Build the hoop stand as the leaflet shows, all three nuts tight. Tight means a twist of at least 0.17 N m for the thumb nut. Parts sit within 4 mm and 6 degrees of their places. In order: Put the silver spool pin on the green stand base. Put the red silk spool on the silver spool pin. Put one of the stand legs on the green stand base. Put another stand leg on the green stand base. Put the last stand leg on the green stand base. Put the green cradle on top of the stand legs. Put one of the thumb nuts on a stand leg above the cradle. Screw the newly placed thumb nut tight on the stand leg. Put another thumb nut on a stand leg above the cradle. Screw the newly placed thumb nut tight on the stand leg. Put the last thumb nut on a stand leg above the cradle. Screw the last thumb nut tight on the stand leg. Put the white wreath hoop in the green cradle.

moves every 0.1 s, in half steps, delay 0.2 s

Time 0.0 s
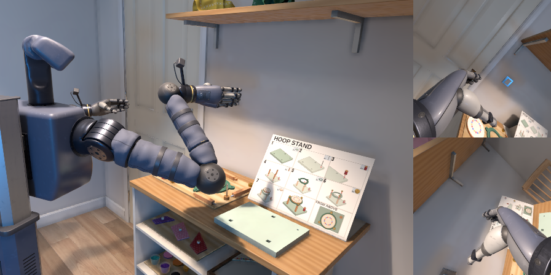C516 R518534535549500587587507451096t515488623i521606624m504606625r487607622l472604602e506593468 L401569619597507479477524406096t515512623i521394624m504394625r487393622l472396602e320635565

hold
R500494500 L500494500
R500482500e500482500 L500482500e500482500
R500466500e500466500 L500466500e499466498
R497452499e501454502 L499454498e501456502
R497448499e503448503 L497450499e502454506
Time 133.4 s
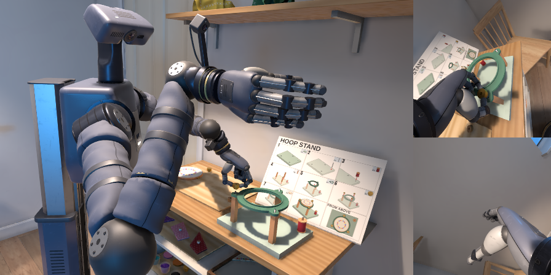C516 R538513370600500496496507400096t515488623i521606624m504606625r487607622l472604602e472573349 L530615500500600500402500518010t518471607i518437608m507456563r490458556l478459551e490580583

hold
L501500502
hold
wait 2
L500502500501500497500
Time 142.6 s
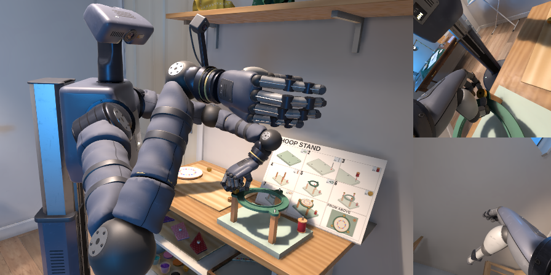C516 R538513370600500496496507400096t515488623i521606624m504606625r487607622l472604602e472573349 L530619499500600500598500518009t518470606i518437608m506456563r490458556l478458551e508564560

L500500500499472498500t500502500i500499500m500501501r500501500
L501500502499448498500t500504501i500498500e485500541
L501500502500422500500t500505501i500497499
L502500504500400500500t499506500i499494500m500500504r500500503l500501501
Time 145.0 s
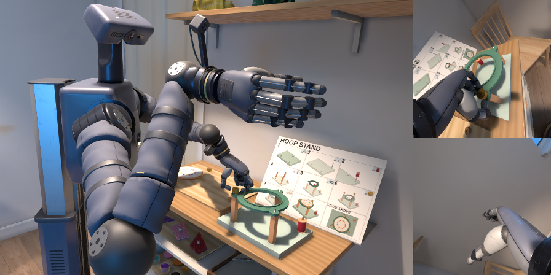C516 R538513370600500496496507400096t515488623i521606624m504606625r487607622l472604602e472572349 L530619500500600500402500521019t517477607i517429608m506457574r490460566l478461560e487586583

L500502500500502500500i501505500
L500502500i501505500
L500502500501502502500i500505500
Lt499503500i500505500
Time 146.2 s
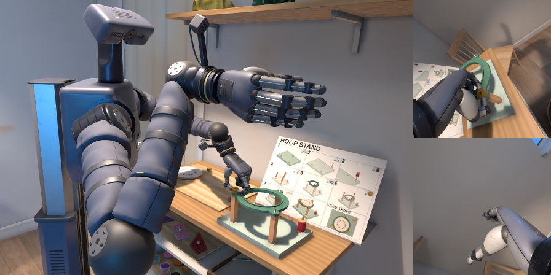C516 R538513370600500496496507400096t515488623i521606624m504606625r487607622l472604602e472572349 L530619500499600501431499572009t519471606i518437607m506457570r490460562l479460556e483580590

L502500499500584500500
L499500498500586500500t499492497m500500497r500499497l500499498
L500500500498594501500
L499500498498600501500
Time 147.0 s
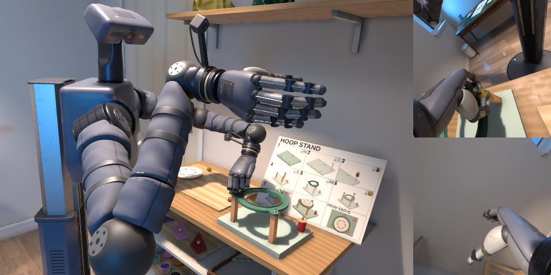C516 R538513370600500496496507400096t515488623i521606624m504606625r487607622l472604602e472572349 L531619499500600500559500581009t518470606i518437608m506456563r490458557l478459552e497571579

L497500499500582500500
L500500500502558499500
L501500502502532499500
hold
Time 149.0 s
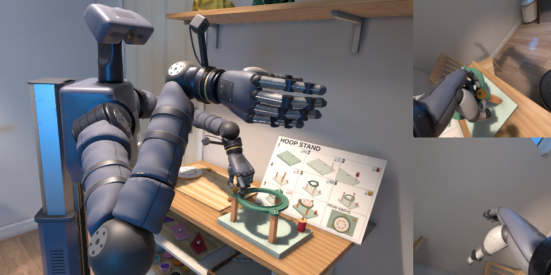C516 R538513370600500496496507400096t515488623i521606624m504606625r487607622l472604602e472572349 L530619500500600500447500585019t517476606i517429607m506456574r490459564l478460557e484576592

L502500504502400499500r500501501
L500498500502418499500
L500500500502450499500r500500501l500501501
hold
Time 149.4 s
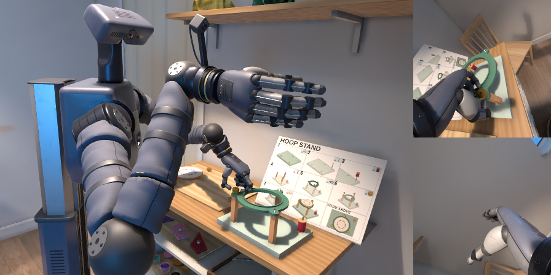C516 R538513370600500496496507400096t515488623i521606624m504606625r487607622l472604602e472572349 L530619500500600499407500536019t517476606i517429607m506456574r490459565l479460559e481591585

hold
L498500501500500500500
hold
hold
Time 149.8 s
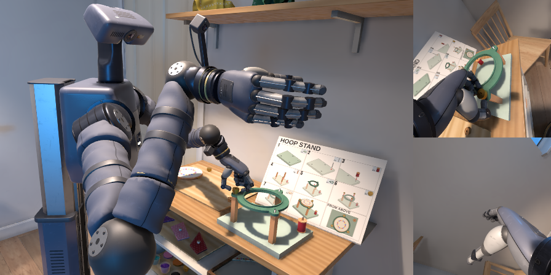C516 R538513370600500496496507400096t515488623i521606624m504606625r487607622l472604602e472572349 L531619500500600500402500522019t517476606i517429607m506456574r490459566l478461560e483593580

L499500498501496502500t500498500i500502500
L500502500501492502500t500495500i500505500
hold
L500500500i500505500
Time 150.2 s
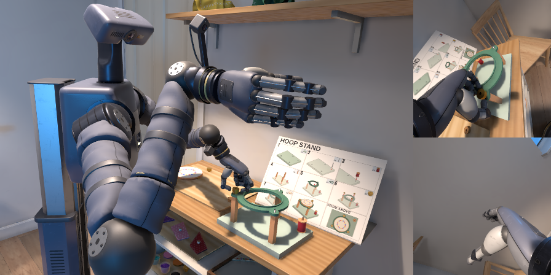C516 R538513370600500496496507400096t515488623i521606624m504606625r487607622l472604602e472572349 L530619500500600500402500519016t517474606i517431607m506456574r490459566l478461560e484594579

Li500505500
L500500500500506500500t500503500i501505500
L500500500500524500500t500501499i500501499
L500500500500546500500t501496498i501503498m500500498r500500498l501499498
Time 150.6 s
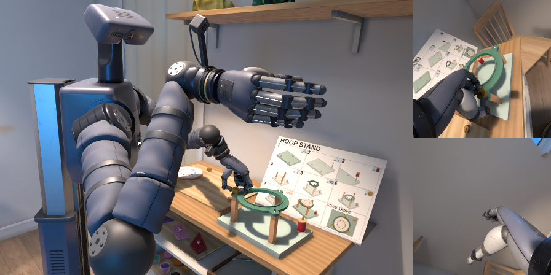C516 R538513370600500496496507400096t515488623i521606624m504606625r487607622l472604602e472572349 L530619500500600500402500519011t517472606i518436608m506456574r490459566l478461560e484594579

L500502500501574502500t501491497i501505497m500500497r500500497
L502502499500594500500i501506497m500500497l501499497
L502500499498598501500t500491497i501509497m500500497r500500497
L502500499498596501500m500500497r500500497l500500498e512454519
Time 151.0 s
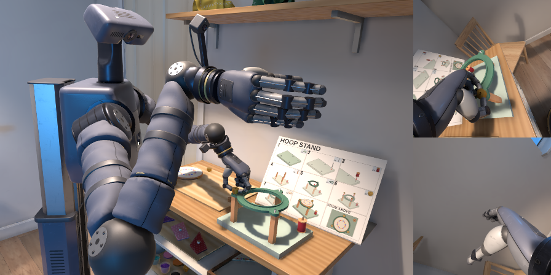C516 R538513370600500496496507400096t515488623i521606624m504606625r487607622l472604602e472572349 L530619500499600501425499566010t518471606i518436607m507456571r490459564l479460557e481587587

L502500499498594501500m500500497r500500497l500500498
L502502499498594501500m500500497r500500497l500500498
L499502498498598501500
L499502498500602500500i502510496m500500497r500499497l500499498
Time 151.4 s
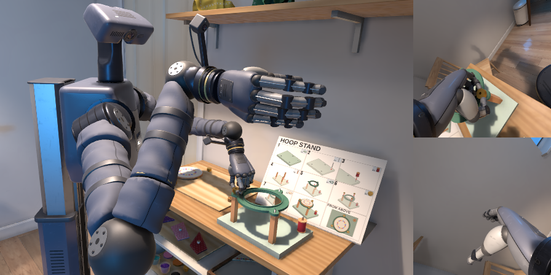C516 R538513370600500496496507400096t515488623i521606624m504606625r487607622l472604602e472572349 L531619500499600501478499597010t518471606i518436608m507456568r490460561l479460555e484581589

L499502498500604500500
L498502496500604500500m500500497r500499498l500499498
L499502498500604500500e556476427
L497502499500604500500m500499498r500499498l500499498
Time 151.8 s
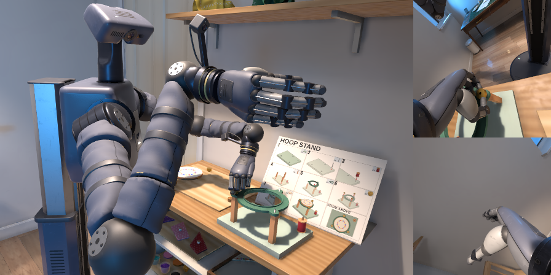C516 R538513370600500496496507400096t515488623i521606624m504606625r487607622l472604602e472572349 L531619499500600501552500586010t518471606i518436608m507456565r490459558l478459553e494579578

L497502499500592500500e544466434
L499500498503570501500e534454453
L500500500502542499500e521462474
L499500503500518500500
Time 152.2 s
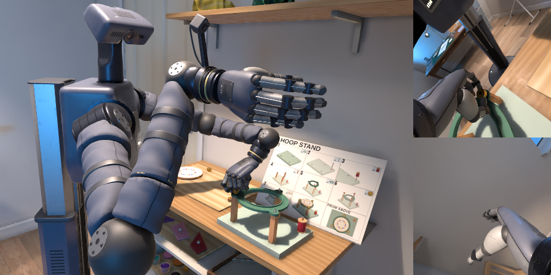C516 R538513370600500496496507400096t515488623i521606624m504606625r487607622l472604602e472572349 L530619499500600500597500526010t518471606i518436608m507455563r490458556l478458551e506571561

hold
hold
Lt500492497r500499500
L499502498500494500500t500496499i501505498
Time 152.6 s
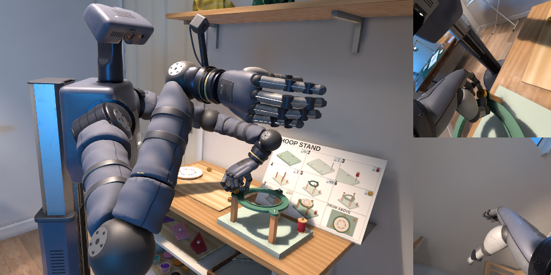C516 R538513370600500496496507400096t515488623i521606624m504606625r487607622l472604602e472572349 L530619499500600500598500518010t518471606i518436608m507455563r490458556l478458551e507569560

L500502500500486500500t500501500i500500501r500501500
L501500502500464500500t500502500i500498500r500501500
L501500502500440500500t500503500i500497500
L501500502500414500500t500504500i500496499e467510566
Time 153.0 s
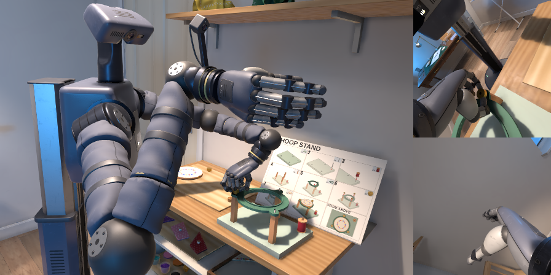C516 R538513370600500496496507400096t515488623i521606624m504606625r487607622l472604602e472572349 L530619499500600500596500526011t518472607i518436609m507455563r490458556l478458551e507569561

L501500502500396500500t499505500i499495500m500501503r500501502l500501502
L501498502500388500500t499503500i499496500m500501506r500501506l500501503
L501498502499386498500m500500507r500501505l501502506e442500583
L501498502499394498500m500500506l501501503
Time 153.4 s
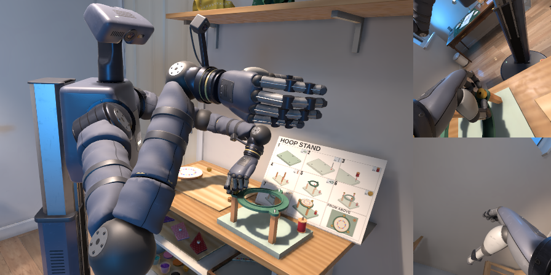C516 R538513370600500496496507400096t515488623i521606624m504606625r487607622l472604602e472573349 L531620499500600501558499581018t517477606i518430608m507456564r490459557l478459552e500572574

L499498503497404499500m500500505r500500502
L498500501497410499500m500501504r500500502l500500502
L498500501500412500500e465534519
L497500499500412500500r500500502e465578495
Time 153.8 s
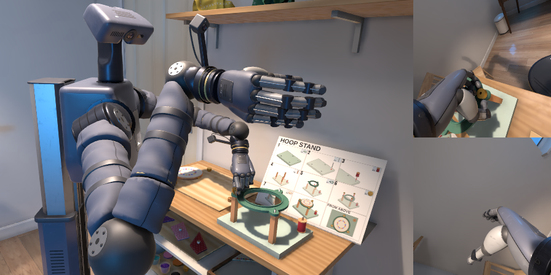C516 R538513370600500496496507400096t515488623i521606624m504606625r487607622l472604602e472573349 L531619500500600501484499599019t517477606i517429608m507456572r490460562l479460555e489571589

L500500500500402500500r500500502l500500502e468604470
L501500502500392500500e484592452
L501500502500400500500r500500502
L501498502502422499500l501501501
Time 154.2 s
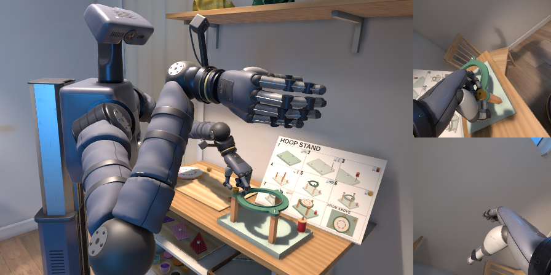C516 R538513370600500496496507400096t515488623i521606624m504606625r487607622l472604602e472572349 L530619500499600500424499565019t517477606i517429608m507457574r490460564l478460558e481585589

L501500502502454499500
hold
hold
hold
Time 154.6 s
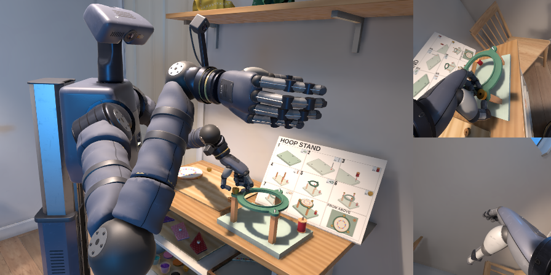C516 R538513370600500496496507400096t515488623i521606624m504606625r487607622l472604602e472572349 L531619500500600499402500522019t517477606i517429608m507457574r491460566l479461560e482594580

hold
hold
L499500498503494501500t500495500i500506500
L497500499503488501500
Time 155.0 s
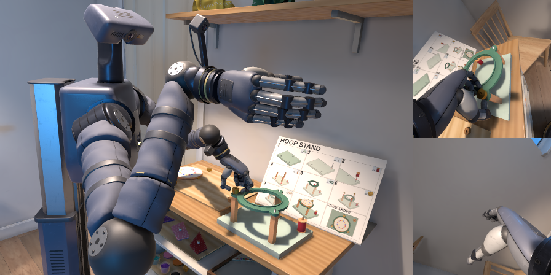C516 R538513370600500496496507400096t515488623i521606624m504606625r487607622l472604602e472572349 L530619500500600500402500522019t517477606i517429608m507457574r491460566l479461560e483594580

L498500501500490500500t501496500i501506500
L500500500500498500500t501498500i501506500
Li500503500
L500500500500506500500t500501499i500502498
